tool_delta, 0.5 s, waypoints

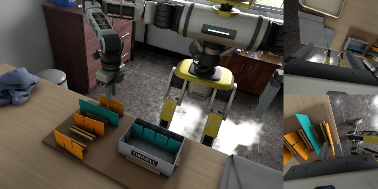R -77 472 599, 0 100 0, 50 0 87, 21. L 302 231 251, 0 100 0, -92 0 39, 110. Base. Camera 1311, 5 61 79, 100 -9 0

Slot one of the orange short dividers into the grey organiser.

R500500536 L500500500 B500500500
